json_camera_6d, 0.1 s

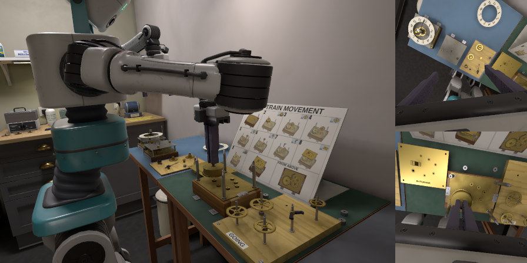R 48 85 710, 6 98 21, 49 15 -86, 8. L -182 -173 1041, 7 97 21, 91 3 -40, 128. Base. Camera 357, -7 -98 -21
{"right": {"position": [0.048, 0.085, 0.710], "rotation": [0.872, -0.158, 0.464, 0.486, 0.155, -0.860], "gripper": 0.008}, "left": {"position": [-0.182, -0.173, 1.041], "rotation": [0.398, -0.224, 0.890, 0.915, 0.025, -0.403], "gripper": 0.128}, "base": [0.000, 0.000, 0.000]}

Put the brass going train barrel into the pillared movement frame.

{"right": {"position": [0.049, 0.092, 0.712], "rotation": [0.872, -0.158, 0.464, 0.486, 0.154, -0.860], "gripper": 0.000}, "left": {"position": [-0.182, -0.173, 1.041], "rotation": [0.398, -0.224, 0.890, 0.915, 0.026, -0.403], "gripper": 0.128}, "base": [0.000, 0.000, 0.000]}
